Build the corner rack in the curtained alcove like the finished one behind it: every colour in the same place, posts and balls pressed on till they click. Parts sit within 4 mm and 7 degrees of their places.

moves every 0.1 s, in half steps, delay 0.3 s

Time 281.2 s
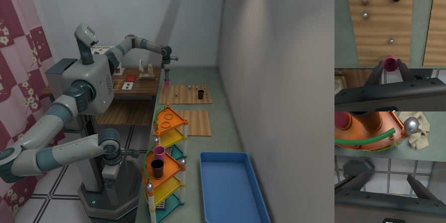C536 R444700382500600500487500401128e361646370 L490722655501600500510500401052e417649699

L500440358e606438450
L500440358498502499500
L500442358
L500442358
L498442356e609430411
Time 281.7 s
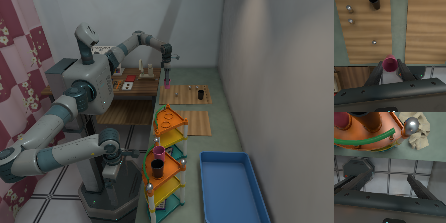C536 R444700382500600500487500401128e361646370 L491708628500600500509500400052e436639693

L498442358499502502500e606426402
L500440358
L500440358
L500440358498502499500
L500442358
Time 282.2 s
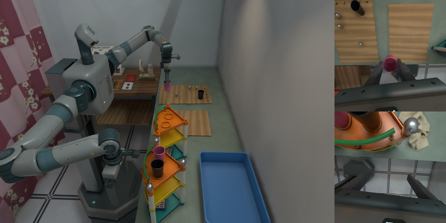C536 R444700382500600500487500401128e361646370 L491697600500600500508500400052e458626678

L500442358e569438372
L500442358498502499500e562438368
L500440358e552440365
L500440358e544446365
L499442360e536452363
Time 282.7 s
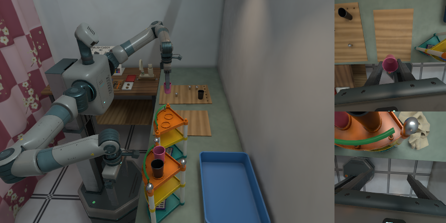C536 R444700381500600500487500401128e361646370 L492686571500600501507501400052e475613654

L499442360498502499500e530456363
L499442360e524460361
L500442358e516464359
L500446358498502499500e511470357
L500452356e505476354
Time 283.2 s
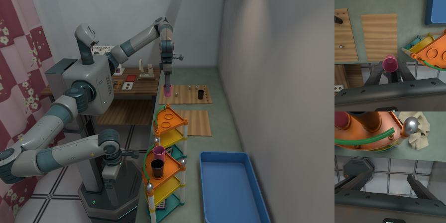C536 R444700381500600500487500401128e361646370 L493674543500600501506501400052e484601627

L500462356e502484352
L500486358e500498352
L499512366498502499500e501514363
L500540402
L500556442
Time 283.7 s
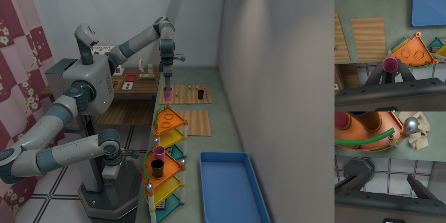C536 R444700381500600500487500401128e361646370 L493664514500600501505501400052e486595599

L500548477
L499528498
hold
hold
hold
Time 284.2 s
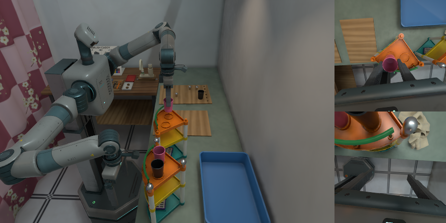C536 R444700381500600500487500401128e361646370 L494670495500600501504501400052e487599581

hold
hold
hold
L498498506
L496498505
